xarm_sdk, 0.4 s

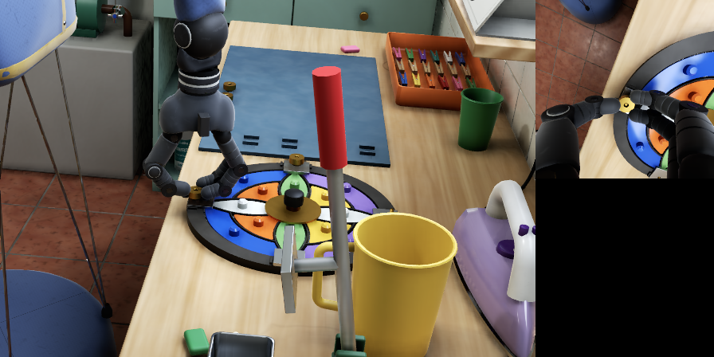R 576 -415 866, -1 0 -100, 89 46 -1, 12, tips 0 -18 157, 15 17 159, -15 17 159. Base. Camera 869 -1579 1522, -14 88 -46, 98 19 7
arm.set_servo_cartesian([576.2, -415.5, 865.5, -179.7, -0.4, 117.3])
arm.set_gripper_position(68)
arm.move_thumb(0.0, -17.8, 157.5)
arm.move_index(15.2, 16.5, 158.9)
arm.move_middle(-15.2, 17.1, 158.7)
base.move(0.0, 0.0, 0.0)

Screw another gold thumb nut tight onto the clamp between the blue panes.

arm.set_servo_cartesian([577.4, -414.8, 863.9, -179.5, -0.2, 75.6])
arm.set_gripper_position(76)
arm.move_thumb(0.0, -19.9, 157.5)
arm.move_index(15.2, 18.5, 158.9)
arm.move_middle(-15.2, 19.1, 158.8)
